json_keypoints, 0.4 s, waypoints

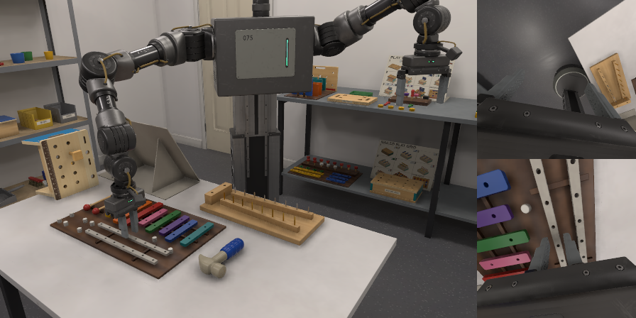R 487 -485 44, 0 0 -100, 74 -67 0, 26. L 536 353 401, 0 0 -100, 0 -100 0, 110. Base. Camera 1507 -284 643, -93 12 -36, 14 99 -3
{"right": {"points": [486.6, -484.4, 163.8, 469.9, -469.0, 43.7, 504.0, -500.0, 43.8]}, "left": {"points": [536.4, 353.4, 520.9, 536.3, 288.4, 400.9, 536.4, 418.4, 400.8]}, "base": [0.0, 0.0, 0.000]}

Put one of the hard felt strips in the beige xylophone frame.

{"right": {"points": [486.6, -483.5, 147.9, 470.2, -468.0, 27.8, 504.3, -499.1, 28.0]}, "left": {"points": [536.5, 353.2, 520.8, 536.5, 288.2, 400.8, 536.5, 418.2, 400.8]}}
